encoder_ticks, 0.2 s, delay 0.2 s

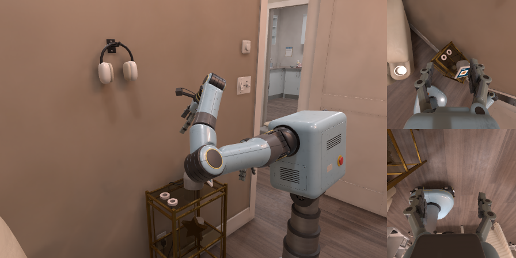R joints 29 0 86 0 -115 0, 495 -241 642, -11 0 -99, 0 -100 0, 104. L joints 60 92 134 97 -101 -93, 363 404 1157, 65 8 -75, 56 -72 40, 76. Torso joints 303. Camera -445 1075 1451, 71 -64 -29, -67 -74 -1
2383,2049,3025,2049,740,2048,104,2733,3097,3574,3151,902,995,76,303

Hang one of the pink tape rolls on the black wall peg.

2380,2049,3020,2051,747,2048,104,2565,3017,3614,2847,1043,1011,76,306
